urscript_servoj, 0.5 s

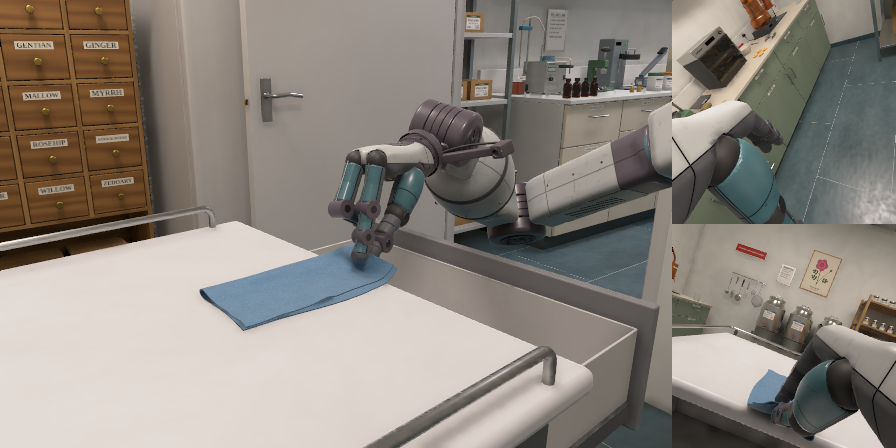R joints -16 31 81 134 58 -48 26, 370 -715 942, 59 -17 -79, 62 -53 57, 0, tips 21 47 154, 25 66 155, 9 54 90. L joints 155 21 -77 112 -94 102 -90, 592 -106 1176, 0 0 -100, -100 0 0, 119, tips 22 14 152, 30 -130 154, 6 -130 154. Torso joints 271. Camera 981 -621 1156, -94 -20 -29, -20 98 -1
servoj([-0.2736, 0.5454, 1.4147, 2.3414, 1.0144, -0.8413, 0.4614]) # right
rq_move(255) # right
set_thumb([0.021, 0.047, 0.154]) # right
set_index([0.025, 0.066, 0.155]) # right
set_middle([0.009, 0.054, 0.090]) # right
servoj([2.7013, 0.3599, -1.3420, 1.9539, -1.6401, 1.7860, -1.5701]) # left
rq_move(0) # left
set_thumb([0.022, 0.014, 0.152]) # left
set_index([0.030, -0.130, 0.154]) # left
set_middle([0.006, -0.130, 0.154]) # left
set_torso([0.271])

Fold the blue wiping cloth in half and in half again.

servoj([-0.4029, 0.7574, 1.5354, 2.2258, 1.2077, -1.1392, 0.5733]) # right
set_thumb([0.022, 0.057, 0.152]) # right
set_index([0.026, 0.057, 0.152]) # right
set_middle([0.009, 0.054, 0.082]) # right
